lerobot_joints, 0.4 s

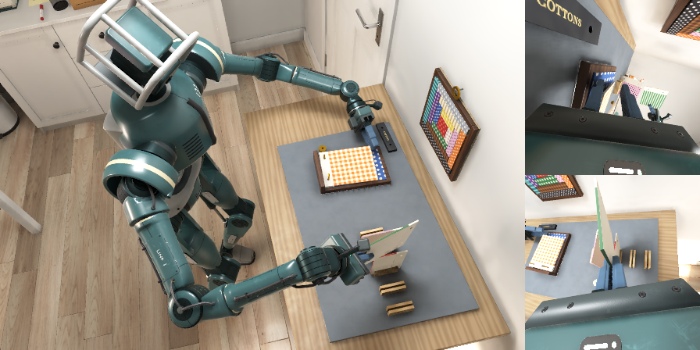R joints 56 50 -41 89 81 -64 -14, 611 -246 242, 54 50 -68, 64 -76 -5, 3. L joints 38 40 -41 60 125 -50 4, 607 236 66, 49 -79 -36, 19 -31 93, 30. Torso joints 462. Base. Camera 561 -698 1237, -21 53 -82, 97 21 -11
{"right_j1.pos": 56.4, "right_j2.pos": 49.6, "right_j3.pos": -41.1, "right_j4.pos": 88.7, "right_j5.pos": 80.8, "right_j6.pos": -64.4, "right_j7.pos": -14.0, "right_grip.pos": 3, "left_j1.pos": 38.0, "left_j2.pos": 40.3, "left_j3.pos": -41.1, "left_j4.pos": 60.4, "left_j5.pos": 124.6, "left_j6.pos": -50.4, "left_j7.pos": 3.7, "left_grip.pos": 27, "t1.pos": 461.8, "forward.pos": 0.0, "left.pos": 0.0, "turn_left.pos": 0.0}

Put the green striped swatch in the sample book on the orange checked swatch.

{"right_j1.pos": 62.5, "right_j2.pos": 42.5, "right_j3.pos": -44.2, "right_j4.pos": 88.1, "right_j5.pos": 92.3, "right_j6.pos": -82.4, "right_j7.pos": -21.9, "right_grip.pos": 0, "left_j1.pos": 44.1, "left_j2.pos": 44.7, "left_j3.pos": -43.1, "left_j4.pos": 66.0, "left_j5.pos": 123.8, "left_j6.pos": -58.3, "left_j7.pos": 2.5, "left_grip.pos": 27, "t1.pos": 461.9, "forward.pos": -0.1, "left.pos": -0.1, "turn_left.pos": 0.0}
